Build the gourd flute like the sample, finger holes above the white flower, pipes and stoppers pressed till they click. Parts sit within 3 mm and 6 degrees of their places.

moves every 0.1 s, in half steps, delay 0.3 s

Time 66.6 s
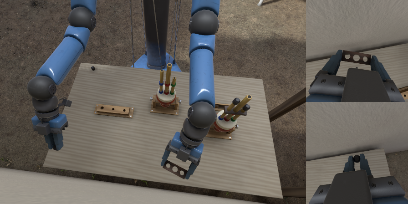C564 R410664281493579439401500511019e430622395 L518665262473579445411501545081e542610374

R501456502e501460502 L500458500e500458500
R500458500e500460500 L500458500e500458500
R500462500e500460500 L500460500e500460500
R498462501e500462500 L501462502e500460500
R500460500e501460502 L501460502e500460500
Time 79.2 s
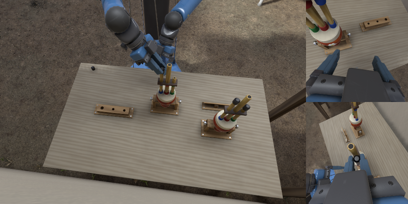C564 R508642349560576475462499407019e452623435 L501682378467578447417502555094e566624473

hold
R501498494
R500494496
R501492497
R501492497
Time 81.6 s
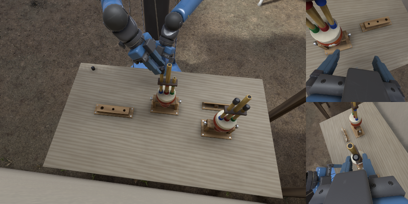C564 R505639349559577475462500407031e452623435 L501682378467578448417502555094e566624473

R454532524504536502500
R457536522504538502500
R457536522504538502500
R455534523504536502500
R455534523504536502500
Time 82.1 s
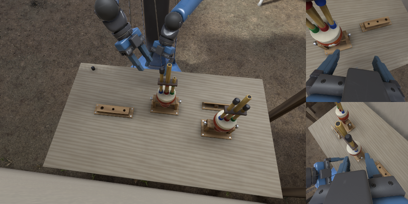C564 R491644356549579462437502422043e447626449 L501682378467578447417502555094e566624473

R455534526504538502500
R455534526504538502500
R455534526504536502500
R455536526504536502500
R455536526504538502500
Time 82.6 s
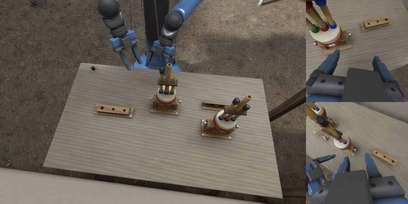C564 R478653362531581451414503449043e444628465 L501682378467578448417502555094e566624473

R455534526504538502500
R455534526504536500500
R456534527504536500500
R454534528504538502500
R454534528506538501500
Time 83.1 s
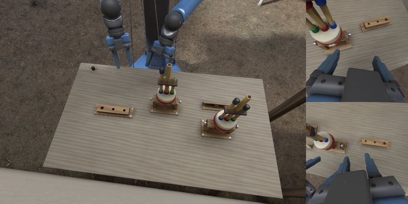C564 R466663369511584446402503483043e441627477 L501682378467578448417502555094e566624473

R454534528504536500500
R454534528504536500500
R454532528504538500500
R454532528504538500500
R455534530502536499500
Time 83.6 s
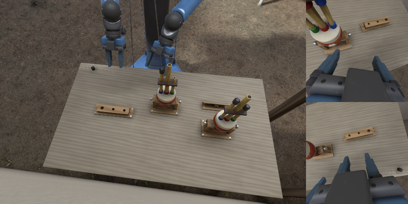C564 R453673377493586449402503518043e439625484 L501682378467578448417502555094e566624473

R455534530502536499500
R455532530503538498500
R456532532505538497500
R453532531503536498500
R455534530503536498500
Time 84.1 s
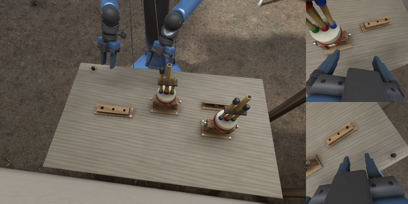C564 R440682385477588457414503552043e439624489 L501682378467578447417502555094e566624473

R456532532503538498500
R456532532503538498500
R456532532503536498500
R458532531502536496500
R458532531502538496500
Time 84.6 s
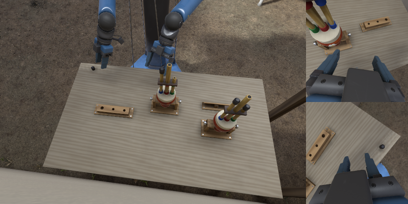C564 R428691394467590471439503579043e442624490 L501682378467578447417502555094e566624473

R458532531503538498500
R458532531503536498500
R458532531502536496500
R461530531502536496500
R464528529503532498500
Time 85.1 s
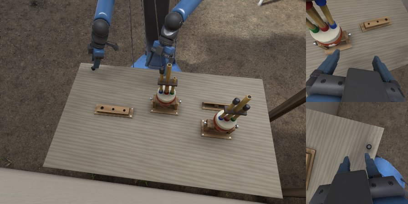C564 R416700403462591486470502595043e446624488 L501682378467578447417502555094e566624473

R472522522503524498500
R481514514502516499500
R491506508500508500500
hold
hold
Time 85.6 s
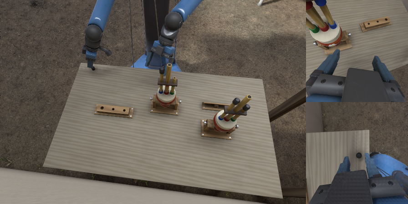C564 R406708410463593499499500600043e449626483 L501682378467578447417502555094e566624473

hold
R502514499
R504532500
R503542501502502499500
R502544499
R502538499500500500500
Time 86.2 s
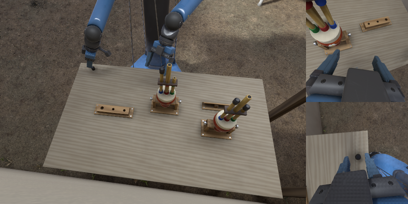C564 R406710411463593500500500600043e449626482 L501682378467578447417502555094e566624473

R500528500
R501514502
hold
hold
hold
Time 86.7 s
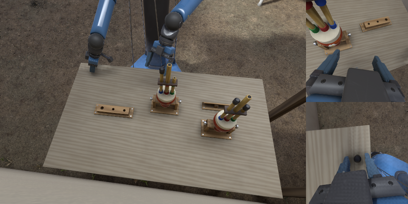C564 R406720410463593501501500600043e447627477 L501682378467578448417502555094e566624473

R500500500500500500460
R499500498500500500460
R499500498500500500460
R500500500
hold
hold
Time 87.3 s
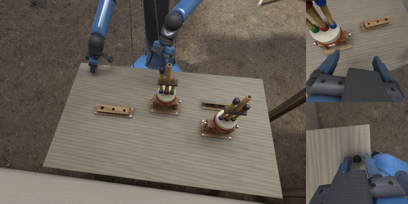C564 R406721410463593501501500600043e447627477 L501682378467578447417502555094e566624473

hold
R500500500500500500465
hold
hold
hold
hold
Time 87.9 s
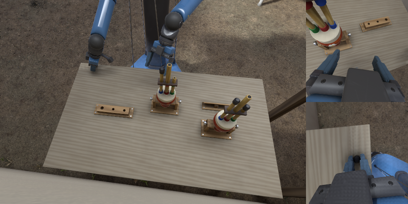C564 R406721410463593501501500600020e447627477 L501682378467578447417502555094e566624473

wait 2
R500478500 L524500492500494500500
R508454497 L549500484500486500500
R533446489 L574500475500478500500
R560448475500498500500 L593500471500472500500
R576454467500496500500 L602500467500468500500
R584458464500496500500 L604500466500468500500
R587458462 L605500465499468498500
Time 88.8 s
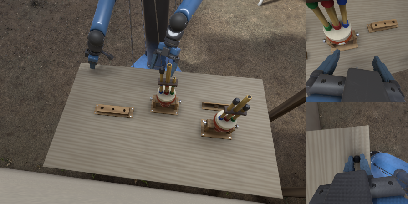C564 R409713409463593501501500600020e447626480 L511682374472578445412501547094e564623477

R586458461502498499500 L605500465499468498500
R586458461502496499500 L607500464499468498500
R587458462 L608500466500468500500
R587458462499496498500 L607500467502468499500
R589458461 L607500467501468497500
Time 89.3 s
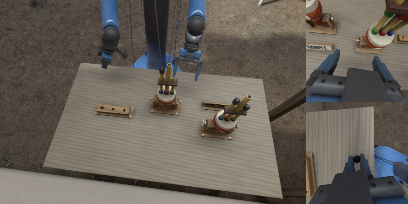C564 R432701400462592499498500600020e442627477 L539682366489578439402501519094e554623480

R589458461502498499500 L607500467499468498500
R587458462502496499500 L607500467500468500500
R587456462 L608500469502468499500
R586456463500496500500 L608500469501468497500
R587456465500496500500 L601498470499470498500
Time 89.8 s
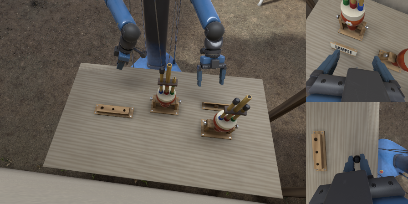C564 R456689390462593498495500600020e444628463 L568682356507578438401501490094e547626470

R585456466500496500500 L592498474500472500500
R585456466 L570500480500478500500
R585456466501496497500 L548500487502484499500
R585454466501494497500 L524498492
R583452467500496500500
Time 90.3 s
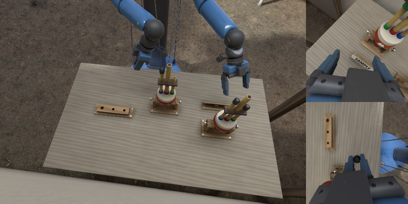C564 R480677380462592497491500600020e456625447 L596682348524578443407501462094e550628454

R582452466500496500500
R579454465500496500500
R577454461499496498500 L500500500
R571454458499496498500
R562454452
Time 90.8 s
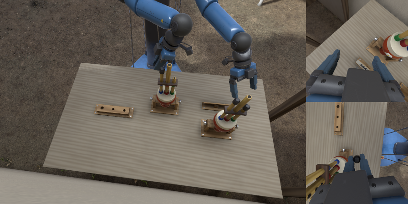C564 R504664370463593495487499599020e473617432 L603682346529579445410502456094e552628450

R552454447500498500500
R533458439
R514468439
R493488455
R479508473
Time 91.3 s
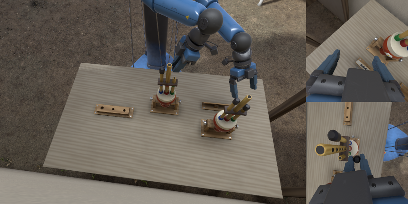C564 R522651358463593494484499599020e489601418 L603682346529579445410502456094e552628450

R484510489
R494502499
hold
hold
hold
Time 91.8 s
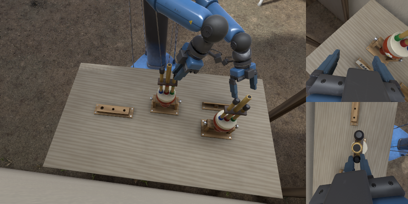C564 R521649347463593494484499599020e491594411 L603683346529579445410502456094e552628450

hold
hold
hold
hold
hold
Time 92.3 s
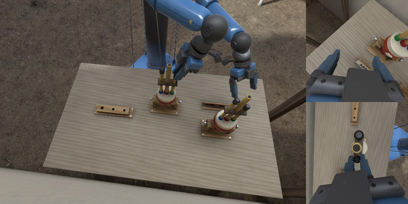C564 R522649347463593494484500599020e491594411 L603683346528579445410502456094e552628450

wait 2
R496502500
R491502501
R494504501
R498508501
R500508500
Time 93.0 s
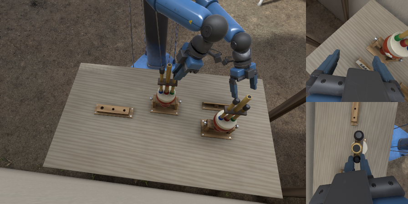C564 R521649347463593494484500599020e490594411 L603683346528579445410502456094e552628450

R500508500
hold
hold
hold
R500500500
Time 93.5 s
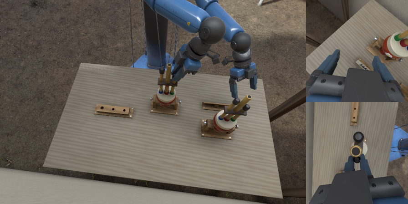C564 R520651347463593494484500599020e490595411 L603682346528579445410502456094e552628450

R500502500501498497500
R499506498
R499508498
R500510500
R500516500
R500520500500500500500
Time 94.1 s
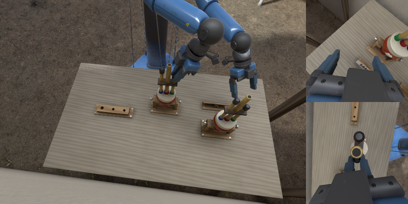C564 R520652347464593494483500599020e489595411 L603682346529579445410502456094e552628450

R500524500
R499528498
R499532498 L501502497500500500500
R499538498
R501504494500500500500 L501504494
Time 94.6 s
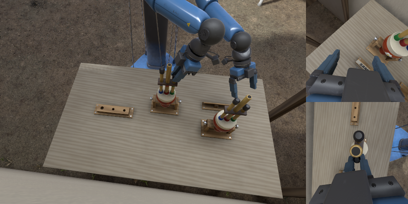C564 R521652347463593494483500599020e490594411 L603682347529578445410502456094e552627450

hold
hold
hold
hold
hold
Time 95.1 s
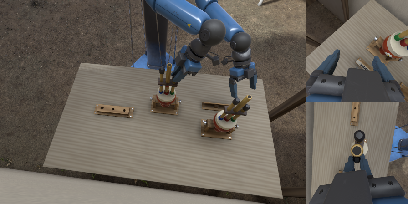C564 R521652347462592495483499599020e490594410 L603683346529578445410502456094e552628450

R501498494
R502494496
R502492496
hold
hold
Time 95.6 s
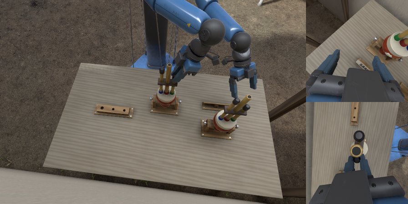C564 R521652347463593494483499599020e490594411 L603682346529578445410502456094e552628450

R500498500500500500500
hold
R500498500
hold
R500500500
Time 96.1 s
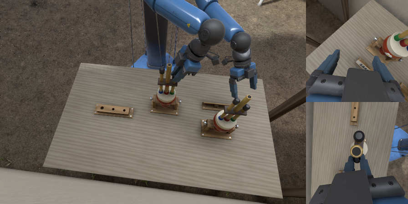C564 R520652347463593495483499599020e490594411 L603682346529578445410502456094e552628450

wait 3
R500498500500500500512
R501496497
R502494496
R502494496497500499500
R501496497
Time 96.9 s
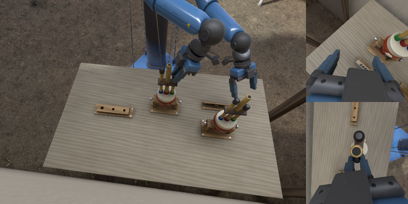C564 R520652347463593495483499599020e490594411 L603683346529578445410502456094e552628450

hold
hold
hold
R509482504
R521462503501500502529
R534446505
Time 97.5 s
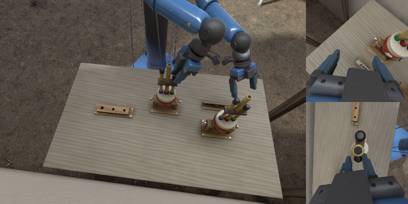C564 R521651346463593493483500599032e490594411 L603683346529578445410502456094e552628450

R540442508500500500500
R535452507
R524466504
R511482503
R503494501
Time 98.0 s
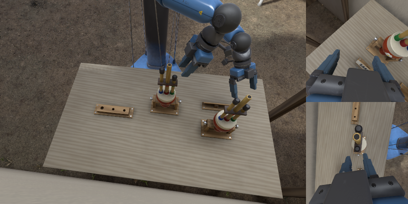C564 R528640348463593494483500599041e495589410 L603683346529578445410502456094e552628450

hold
hold
hold
hold
hold
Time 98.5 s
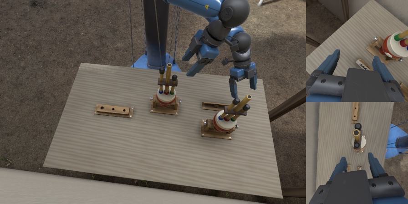C564 R531636348463593494483500599061e497586409 L603682346529578445410502456094e552628450

hold
hold
hold
hold
hold
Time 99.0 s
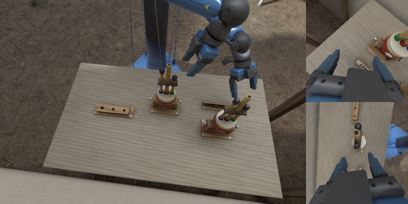C564 R531636348463593494483500599061e497586409 L603683346529578445410502456094e552628450

hold
hold
hold
hold
hold
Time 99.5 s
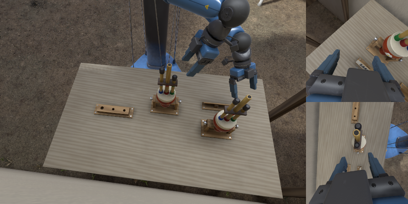C564 R531637348463593494483500599061e497586409 L603682346529578445410502456094e552628450

done
